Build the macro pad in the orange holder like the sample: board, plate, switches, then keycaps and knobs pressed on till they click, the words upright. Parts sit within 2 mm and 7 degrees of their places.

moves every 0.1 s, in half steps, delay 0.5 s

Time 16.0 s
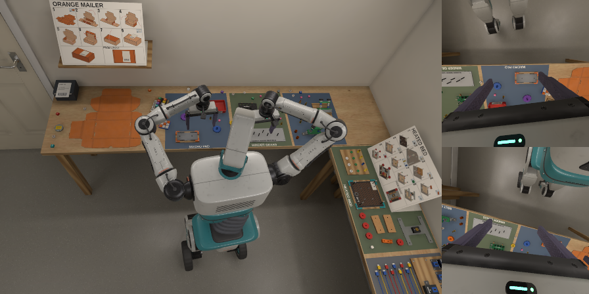C559 R579820460500600500402500478128e646751426 L507838479500600500402500478128e445786438

hold
B500500498
B501500494
B502500487
B503500481
B504500474
B505500468
R502500500 L502500500 B506500463
B507500457
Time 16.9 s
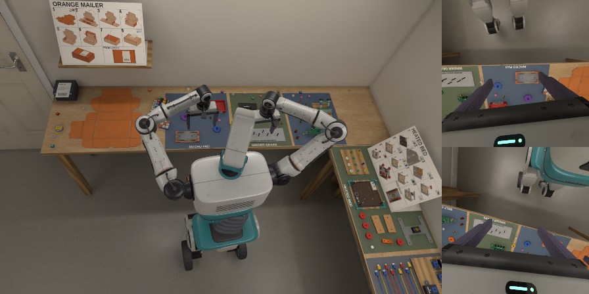C559 R581820460500600500402500480128e647751424 L509838480500600500402500480128e446786441

B508499451
B509499446
L502500502 B510500442
B510500438
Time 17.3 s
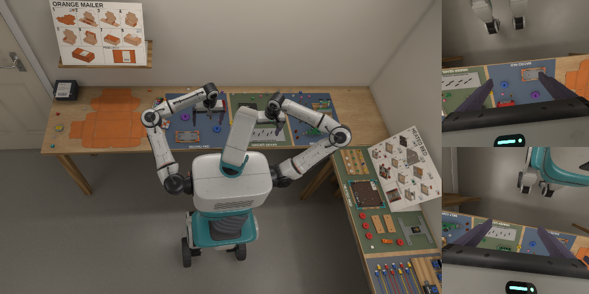C559 R588820458500600500401500489128e651752416 L519838484500600500401500489128e453786452

B511499433
B511499429
B512499426
B512499424
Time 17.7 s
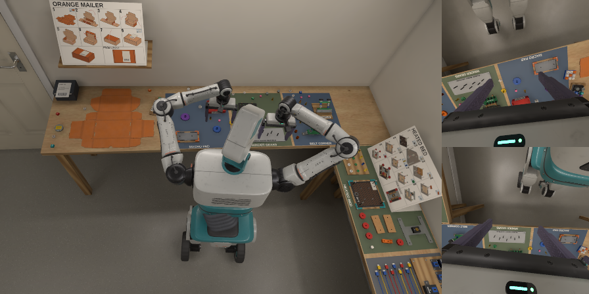C559 R601820454500600500400500506128e656752402 L537838491500600500400500505128e466786469

B513499422
B513499420
B513499418
R500500498 B513499417
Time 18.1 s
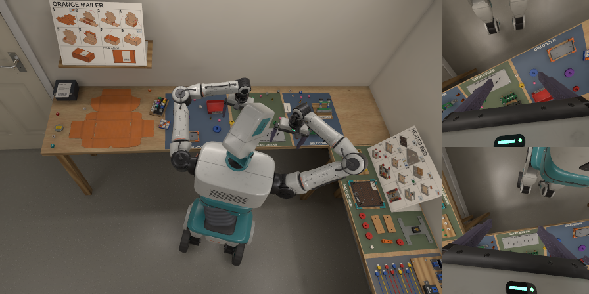C559 R616820444500600500404500527128e658752382 L562838495500600500404500527128e488786488

B513499417
B513499417
B513499417
B513499418
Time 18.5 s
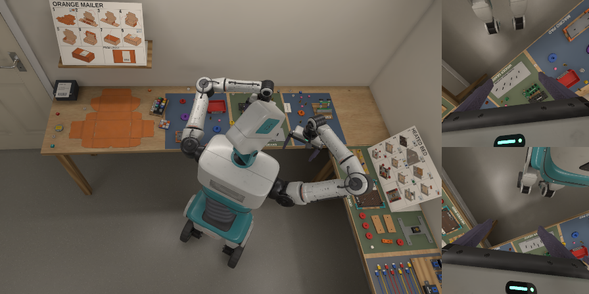C559 R631820430500600500413500550128e656752359 L590838492500600500413500550128e517786504

B513499420
B513499423
B512499425
B512500428
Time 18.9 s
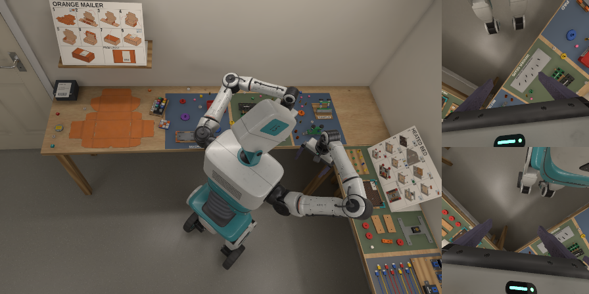C559 R641820411500600500429500570128e648752336 L618838482500600500429500570128e551786512

B511500431
B510499435
B510499439
B509500444
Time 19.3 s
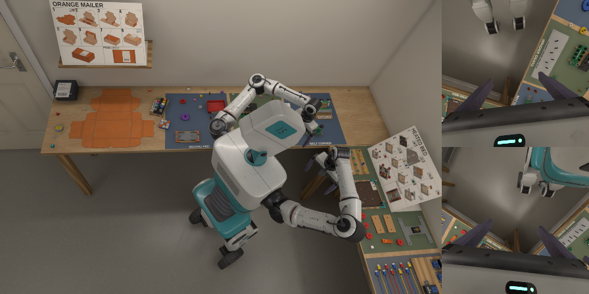C559 R647820392500600500448500585128e635752318 L641838467500600500448500585128e583786512

B508500449
R500500502 B507499454
B507499459
L500500500 B506500465
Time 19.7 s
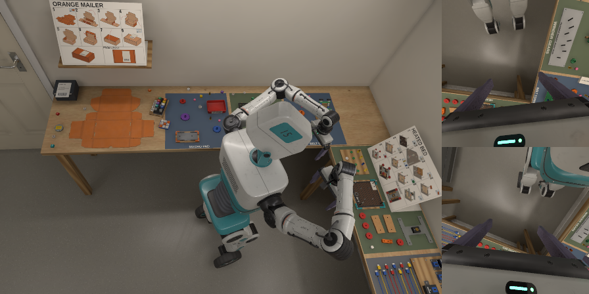C559 R647820376500600500466500594128e621752305 L657838449500600500466500594128e610786506

B505500472
B503500478
B502500483
R500500502 L498500502 B502500490
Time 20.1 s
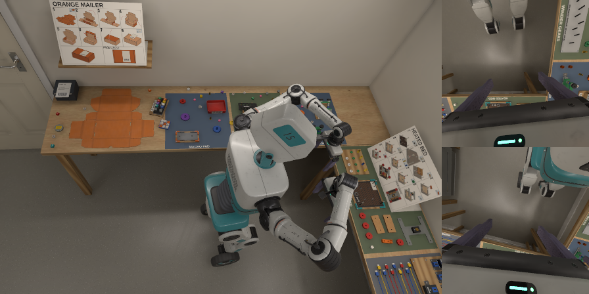C559 R646820364500600500480500598128e610752298 L666838435500600500480500598128e628786498

R500500502 B500500496
B490500499
B475500500
B461500500
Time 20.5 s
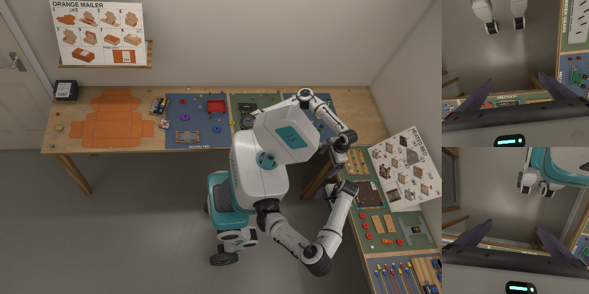C559 R645820358500600500488500599128e603752295 L670838428500600500487500599128e636786493

B455500500
B458500500
B470500500
B486500499
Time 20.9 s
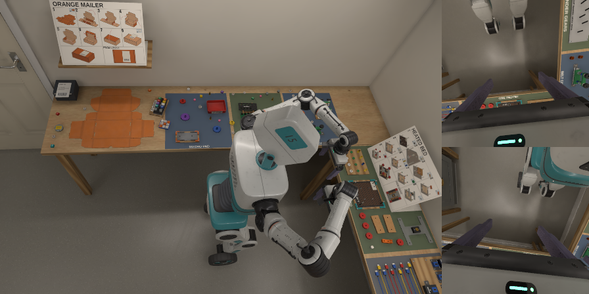C559 R641820357500600500488500599128e598751294 L666838427499600500488500599128e632786493

hold
hold
hold
hold
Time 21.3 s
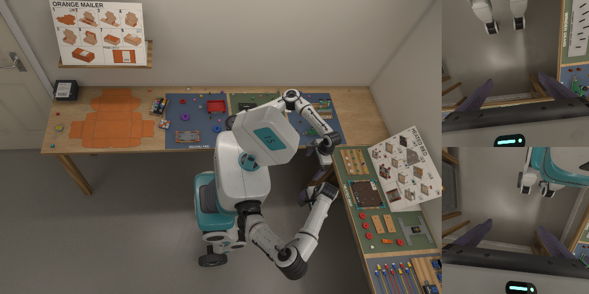C559 R622819355501600500488500599128e581751292 L647838425500600500488500599128e614786491

hold
hold
hold
R500508500e500508500 L500508500e500508500
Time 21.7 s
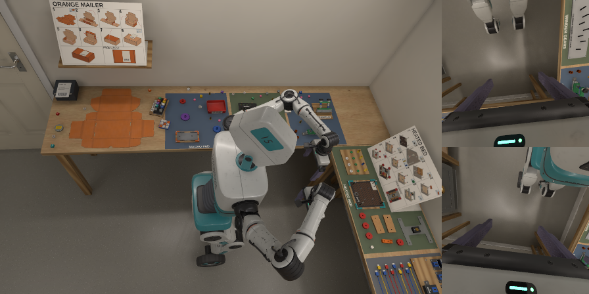C559 R622820355500600500489500599128e580751292 L648838425500600500488500599128e614786490

R500524500e500524500 L500524500e500524500
R500540500e500538500 L500540500e500540500
R500550500e502544498 L500550500e500546502
R500550500e502542498 L500548500e500544502
R500542500e500540500 L500542500e500542500
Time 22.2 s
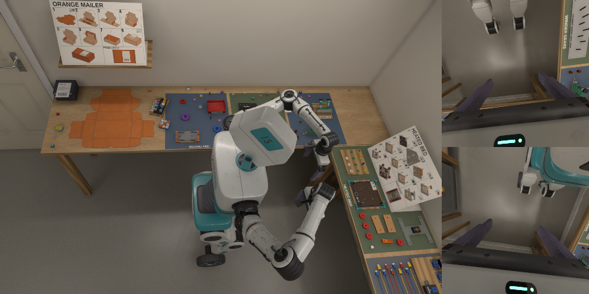C559 R622820355500600500489500599128e580752292 L647838425500600500488500599128e614786490

R500534500e498540500 L500534500e500538500
R500520500e496532501 L500522500e498528498
L500506500
hold
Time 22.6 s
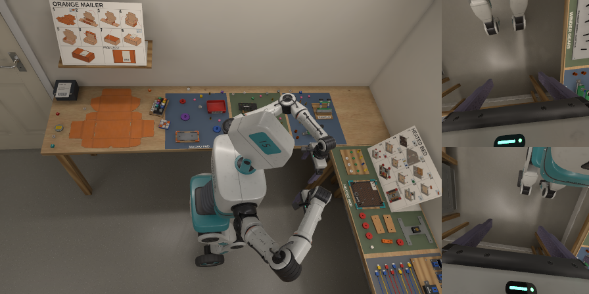C559 R622831355500600500489500599128e580761292 L647849425500600500488500599128e614796491

hold
hold
hold
hold
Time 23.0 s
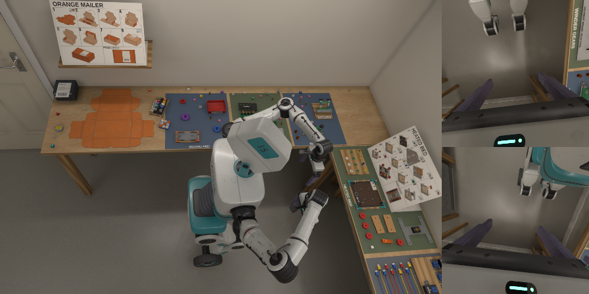C559 R622835355500600500489500599128e580767292 L647854425500600500488500599128e614802490

L502502500498500500500
L504502497496498501500
L503502495492496500500e500514510
L505502493488494500500e501528516
L509502492484494501500
L513502493482492499500e498532521
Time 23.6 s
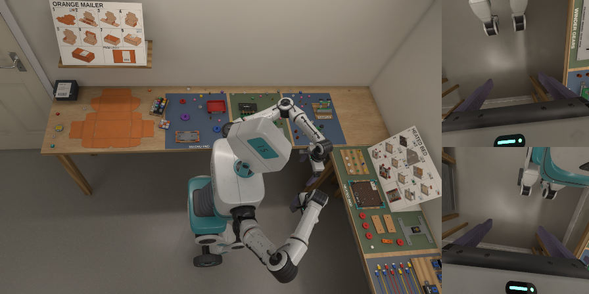C559 R622835355500600500489500599128e580767292 L647854425500600500488500599128e614802491

L513502493480488500500e497544525
L518502497476486501500e495548527
L523500502474484501500e491550530
L526498507473480499500e486554533
